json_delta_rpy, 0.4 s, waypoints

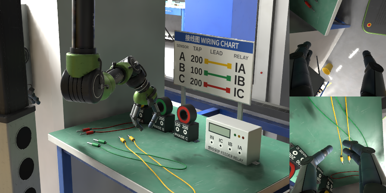R 421 -239 110, 0 1 -100, -71 71 0, 25, tips 0 -21 145, 12 20 147, -12 20 147. L 288 220 136, 39 0 -92, -92 0 -39, 126, tips 0 75 145, 12 -74 147, -12 -74 147. Base. Camera -985 -892 681, 87 40 -28, 42 -91 0

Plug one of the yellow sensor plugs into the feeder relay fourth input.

{"right": {"position": {"x": -2.7, "y": 1.0, "z": 0.0}, "rotation": {"roll": 0.1, "pitch": -0.3, "yaw": -0.1}, "grip": 0.20, "thumb": {"thumb_x": 0.0, "thumb_y": 0.1, "thumb_z": -0.3}, "index": {"index_x": 0.0, "index_y": 0.4, "index_z": 0.1}, "middle": {"middle_x": 0.0, "middle_y": 0.4, "middle_z": 0.1}}, "left": {"position": {"x": -2.7, "y": 1.0, "z": 0.0}, "rotation": {"roll": 0.1, "pitch": -0.2, "yaw": 0.0}}, "base": {"forward": 53.7, "left": 41.2, "turn_left": 6.2}}
